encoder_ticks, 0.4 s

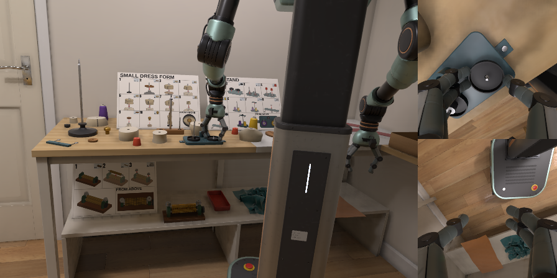R joints -43 2 98 2 -54 -90, 111 -246 767, 0 0 -100, 0 100 0, 59, tips 0 -39 145, 12 38 146, -12 38 146. L joints -17 13 87 13 -71 64, 299 325 791, 0 1 -100, -42 -91 -1, 50, tips 0 33 146, 12 -34 147, -12 -34 147. Torso joints 914. Base. Camera -1035 200 1151, 96 10 -27, 12 -99 6
1557,2066,3158,2065,1429,1026,59,0,-39,145,12,38,146,-12,38,146,1859,2201,3042,2198,1245,2781,50,0,33,146,12,-34,147,-12,-34,147,914,0,0,2048

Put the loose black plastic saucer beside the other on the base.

1557,2066,3158,2065,1428,1026,60,0,-39,145,12,38,146,-12,38,146,1859,2201,3040,2196,1247,2782,59,0,39,146,12,-39,147,-12,-39,147,914,0,0,2048
